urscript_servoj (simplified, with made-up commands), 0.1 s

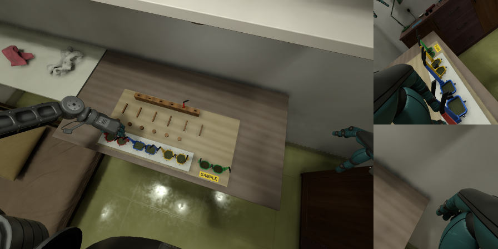R joints 72 98 -77 128 -113 54 -142, 449 -409 341, 0 0 -100, 100 0 0, 96, tips 15 -12 123, 21 106 124, 4 106 125, -13 107 122. L joints 72 88 -112 105 133 -48 -106, 329 380 128, 2 -9 -100, -2 100 -9, 7, tips 15 -31 125, 15 -64 125, 6 -43 68, -10 -41 62. Torso joints 464. Base. Head 17 69. Camera 213 17 822, 35 11 -93, 30 -96 0
right: servoj([1.2634, 1.7130, -1.3479, 2.2339, -1.9707, 0.9389, -2.4733])
right: rq_move(0)
right: set_thumb([0.015, -0.012, 0.123])
right: set_index([0.021, 0.106, 0.124])
right: set_middle([0.004, 0.106, 0.125])
right: set_ring([-0.013, 0.107, 0.122])
left: servoj([1.2641, 1.5438, -1.9576, 1.8315, 2.3233, -0.8422, -1.8468])
left: rq_move(236)
left: set_thumb([0.015, -0.031, 0.125])
left: set_index([0.015, -0.064, 0.125])
left: set_middle([0.006, -0.043, 0.068])
left: set_ring([-0.010, -0.041, 0.062])
set_torso([0.464])
set_base([0.000, 0.000, 0.0000])
set_head([0.3010, 1.2008])

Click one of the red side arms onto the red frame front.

left: servoj([1.2726, 1.5591, -1.9472, 1.8468, 2.3109, -0.8561, -1.8286])
left: set_thumb([0.015, -0.030, 0.125])
left: set_index([0.016, -0.063, 0.125])
left: set_middle([0.006, -0.044, 0.069])
left: set_ring([-0.010, -0.040, 0.065])
